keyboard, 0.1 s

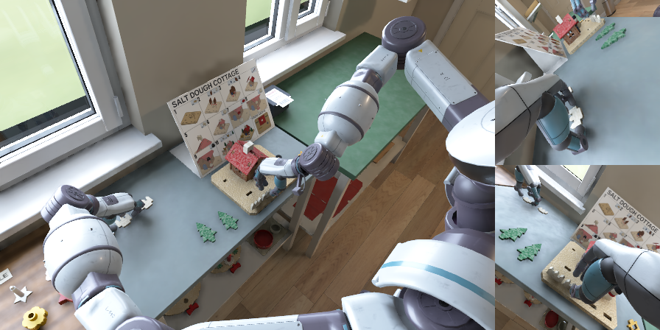R 123 855 644, -5 100 5, -80 -7 60, 21, tips 21 37 153, 30 78 154, 5 78 154. L -343 919 536, -10 99 9, -68 0 -73, 34, tips 24 -21 138, 23 -95 140, 9 -55 93. Base. Camera 926, 5 75 66, 100 -6 0

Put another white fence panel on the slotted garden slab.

R> x1 L> f2
